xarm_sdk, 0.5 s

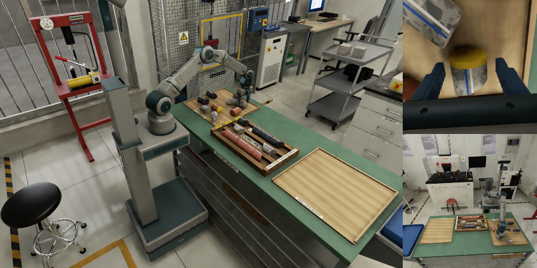R 699 23 47, 0 0 -100, 100 3 0, 68. Base. Camera -337 -1060 886, 42 68 -60, 84 -54 -1
arm.set_servo_cartesian([698.7, 23.4, 47.1, 179.9, -0.3, 91.8])
arm.set_gripper_position(527)
base.move(0.0, 0.0, 0.0)

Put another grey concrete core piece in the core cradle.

arm.set_servo_cartesian([698.0, 23.3, 44.7, 179.9, -0.3, 91.8])
arm.set_gripper_position(295)
